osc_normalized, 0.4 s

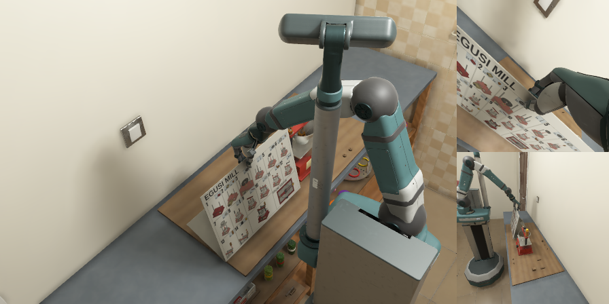R 42 505 311, 0 -13 -99, -1 99 -13, 0, tips 15 39 124, 23 52 125, 6 51 126. Base. Camera -694 -175 1378, 49 50 -71, 65 -75 -8

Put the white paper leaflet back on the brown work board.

[-0.004, 0.172, -0.152, -0.165, -0.003, 0.000, 1.00, 0.000, 0.000, 0.000, 0.000, 0.000, 0.000, 0.000, 0.000, 0.000, 0.000, 0.000, 0.000]
